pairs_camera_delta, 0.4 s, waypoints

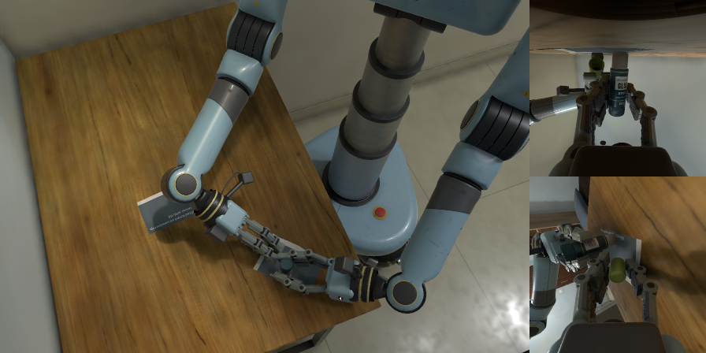R 14 154 928, 74 60 30, -48 15 86, 23. L 32 175 884, -93 -11 35, -27 85 -45, 19. Camera 1670, 0 -46 -89

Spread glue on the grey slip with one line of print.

R: position x=+1 y=+1 z=+5 rotation rx=+0.4 ry=+0.0 rz=+0.0 grip=-23 | L: position x=+0 y=+0 z=+0 rotation rx=+0.0 ry=+0.1 rz=-0.1 grip=-19
